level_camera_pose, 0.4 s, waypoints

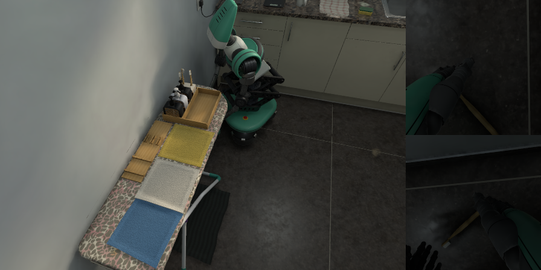R -16 1740 1659, 33 47 -82, -32 87 37, 30, tips 56 104 74, 27 144 97, 4 153 102, -18 145 97, -40 123 85. L -10 1808 1573, -33 63 70, -6 -76 65, 28, tips 55 -104 75, 26 -140 101, 5 -153 102, -17 -142 102, -40 -123 85. Base. Camera 1903, -4 76 65, 100 5 0
R496935665533547418468587537030t500500500i500500500m500500500r500500500l500500500 L497952643467563570494424565028t500500500i500500500m500500500r500500500l500500500 B500500500

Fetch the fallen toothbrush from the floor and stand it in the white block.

R496939664533547418469587538030i500500501 L498951643465560572494422562028t500500501i500497495m499501501r500497496
